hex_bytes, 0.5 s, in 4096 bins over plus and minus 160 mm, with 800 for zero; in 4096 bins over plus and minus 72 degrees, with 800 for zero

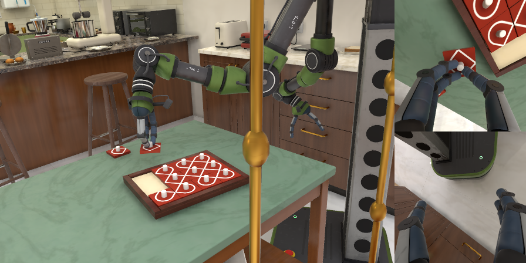R 494 682 1644, 16 90 -41, -93 28 23, 126, tips 0 -75 146, 12 74 147, -12 74 147. L -175 402 973, 0 100 1, -18 1 -98, 2, tips 0 11 146, 12 -12 148, -12 -5 145. Base. Camera 1293, -3 36 93, 100 7 0

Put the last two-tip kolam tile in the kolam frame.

8058007FF800800800000800800800800800800800800800826CA78C87F88055B4FFF800800800800800800800800800800800800
